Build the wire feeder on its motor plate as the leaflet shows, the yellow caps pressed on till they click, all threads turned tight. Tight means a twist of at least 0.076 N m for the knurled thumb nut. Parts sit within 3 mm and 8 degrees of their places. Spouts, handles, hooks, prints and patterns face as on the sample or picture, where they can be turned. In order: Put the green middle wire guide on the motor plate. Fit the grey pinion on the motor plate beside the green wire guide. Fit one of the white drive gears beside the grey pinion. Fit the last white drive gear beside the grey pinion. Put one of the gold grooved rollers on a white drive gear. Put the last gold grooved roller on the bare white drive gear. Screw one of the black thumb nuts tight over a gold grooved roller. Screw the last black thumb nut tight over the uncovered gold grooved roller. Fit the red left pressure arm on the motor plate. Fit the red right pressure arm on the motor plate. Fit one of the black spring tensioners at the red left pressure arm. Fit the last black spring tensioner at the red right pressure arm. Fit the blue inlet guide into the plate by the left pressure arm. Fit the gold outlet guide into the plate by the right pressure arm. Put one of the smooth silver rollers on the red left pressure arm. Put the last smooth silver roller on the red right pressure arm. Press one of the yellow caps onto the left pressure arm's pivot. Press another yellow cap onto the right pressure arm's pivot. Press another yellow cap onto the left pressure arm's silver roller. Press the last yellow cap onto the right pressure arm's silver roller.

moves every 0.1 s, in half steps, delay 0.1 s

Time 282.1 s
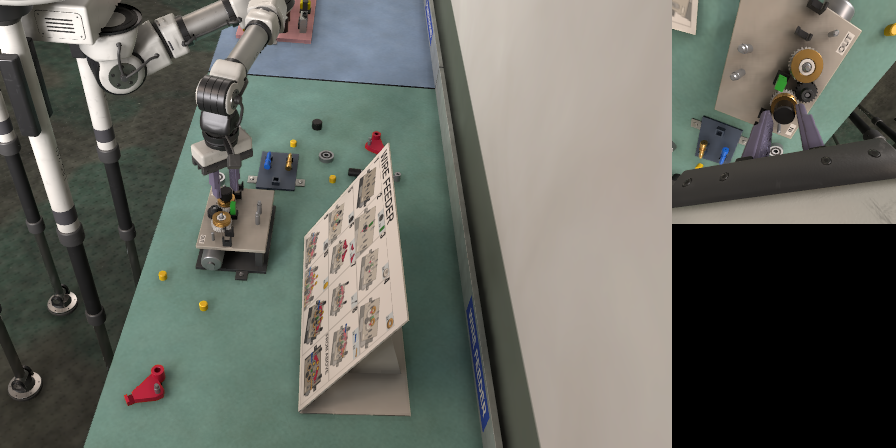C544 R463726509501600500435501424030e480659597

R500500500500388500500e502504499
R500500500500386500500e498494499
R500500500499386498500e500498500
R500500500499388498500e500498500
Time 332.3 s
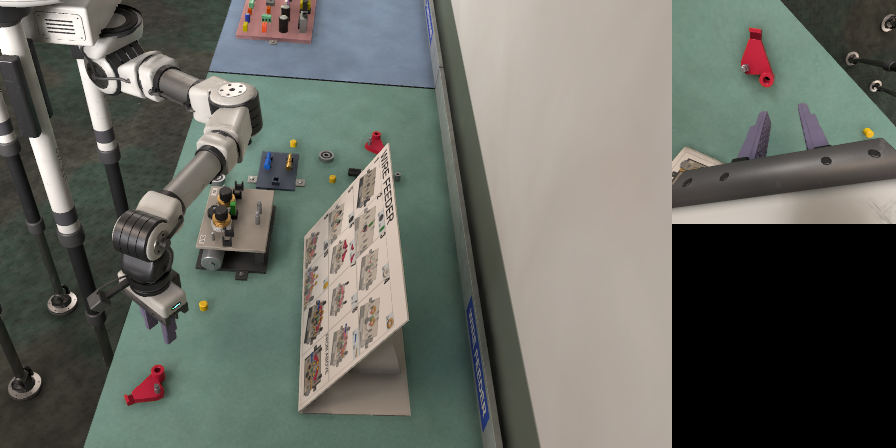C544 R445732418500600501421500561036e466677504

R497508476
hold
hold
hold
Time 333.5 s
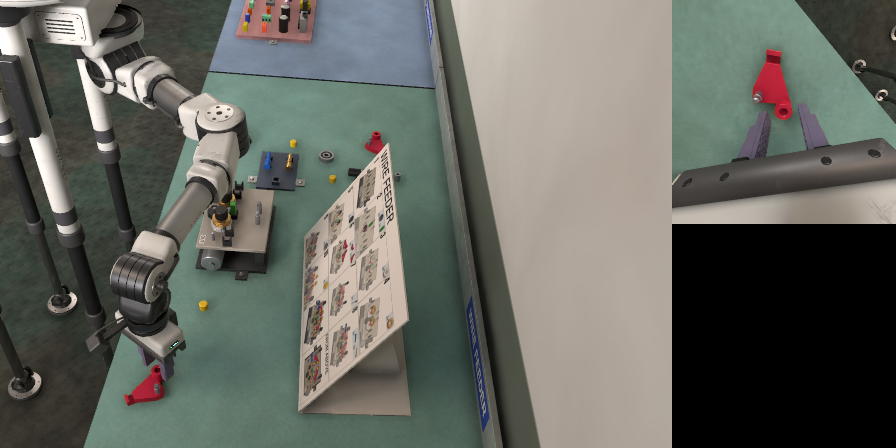C544 R445746413501600500419501559036e465683501

hold
R500502500
hold
hold
R500500500500500500478
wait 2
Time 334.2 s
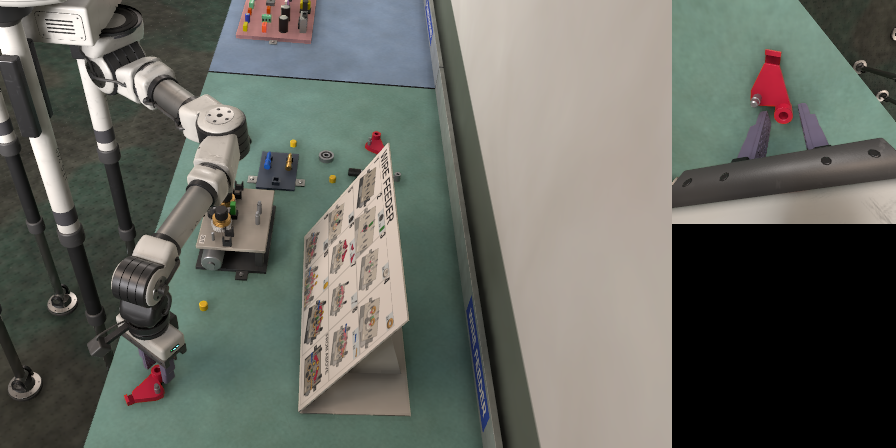C544 R445748413501600499419501559036e465684501

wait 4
R500500500500500500493
hold
hold
R500490500
R501478502500502500500
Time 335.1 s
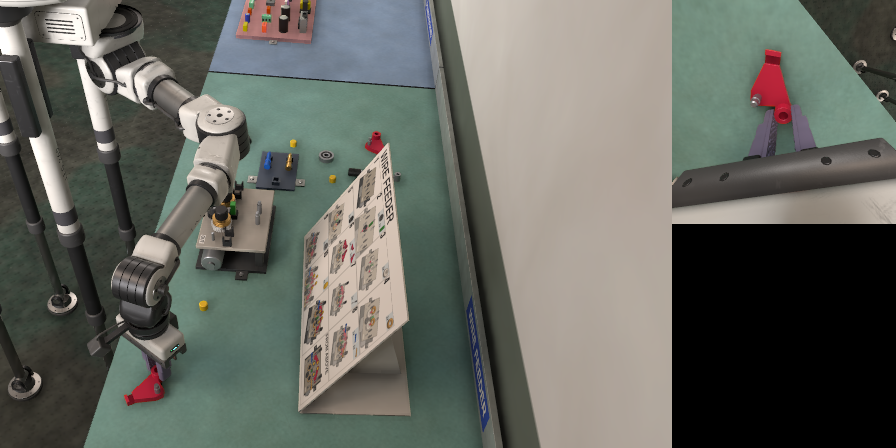C544 R445748413501600499419501559019e465684501

R505460509500508500500
R507446519500516500500
R514440534500530500500
R518440549502544499500e533476543
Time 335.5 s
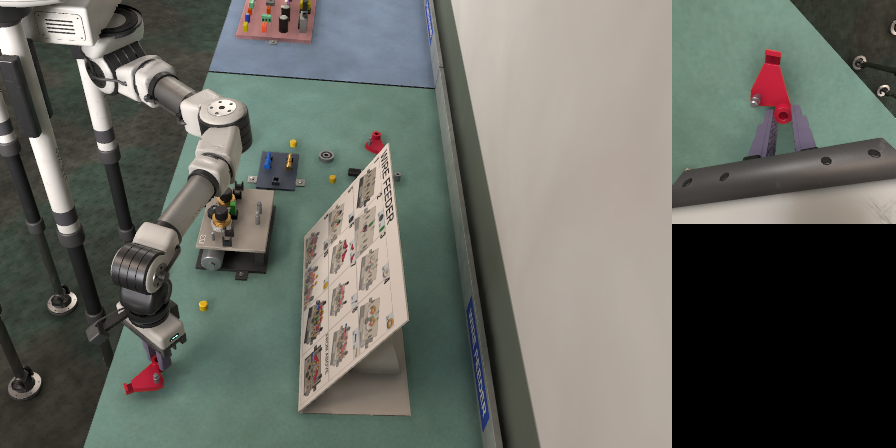C544 R446738416501600499425501566019e468678505

R527446567502554499500
R531450581502560501500
R535454588502562501500
R535458590502562499500
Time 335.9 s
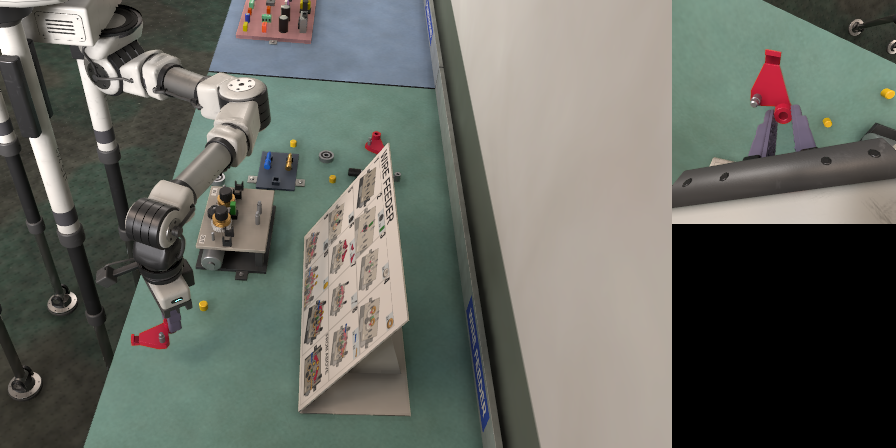C544 R451727431501600499457501590019e477674520

R536464592502564499500
R536468592502564499500
R537476596502564499500
R538486598502564501500
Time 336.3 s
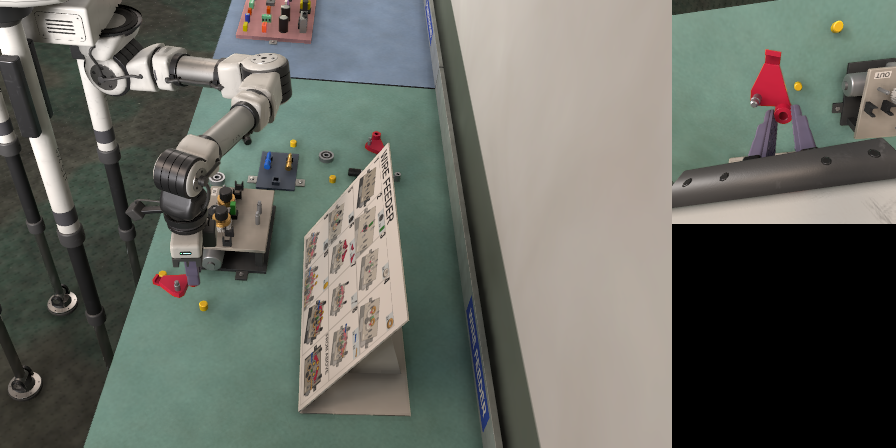C544 R459719450501600499502501600019e485672539

R538494598502562501500
R539496597502562499500
R539498597502564499500e510496603
R539500597502564499500e503490607
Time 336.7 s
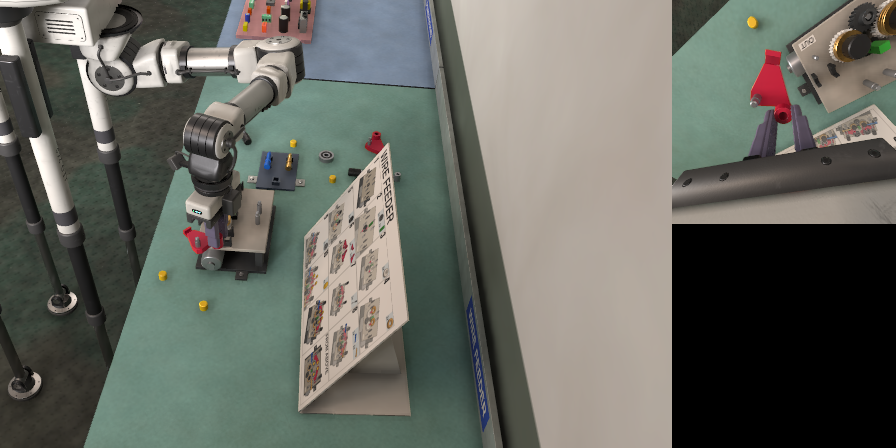C544 R466718468501600499542500591019e489674555

R538500598502562501500
R537500596502562501500e492502604
R535500588502556499500e484488598
R530500579502548499500e482496586
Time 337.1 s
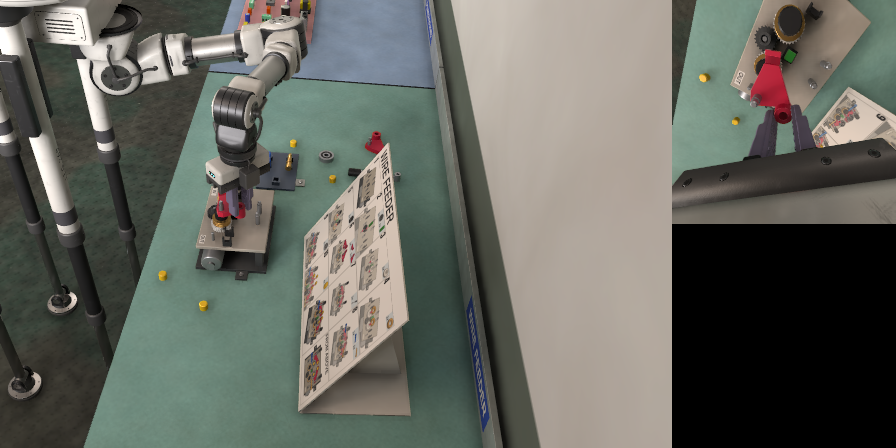C544 R475718491501600499581500559019e487672582

R523510562502536499500
R519520547500524500500
R512524528500514500500
R506522513
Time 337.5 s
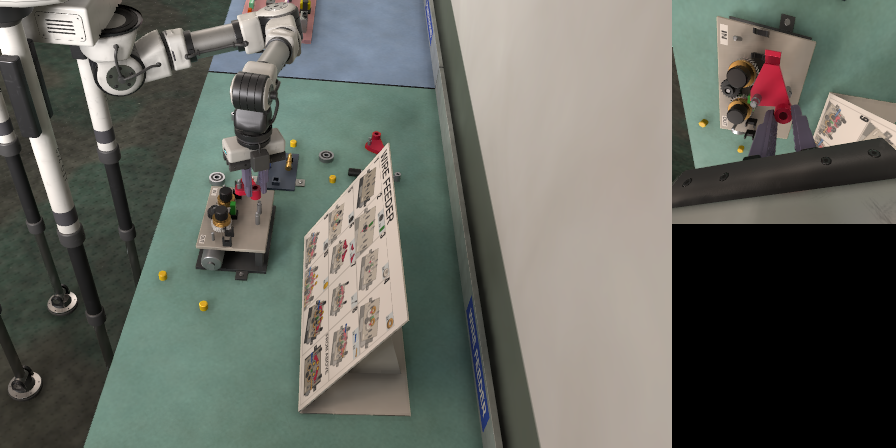C544 R480720504501600499593500538019e485676593

R503514503502502499500
hold
hold
hold
